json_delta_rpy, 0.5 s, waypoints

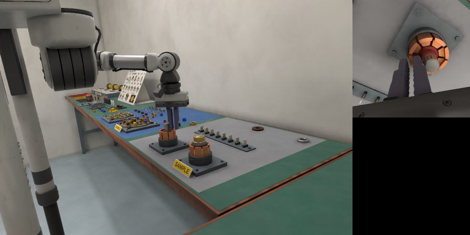R 549 159 82, -1 1 -100, -77 64 1, 8. Base. Camera 224 -599 305, 40 89 -23, 90 -42 -8

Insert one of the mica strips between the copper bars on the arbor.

{"arm": {"position": {"x": 76.4, "y": 39.7, "z": 24.0}, "rotation": {"roll": 4.3, "pitch": -3.7, "yaw": -19.2}, "grip": 0.11}, "base": {"forward": -0.1, "left": 0.0, "turn_left": 0.0}}
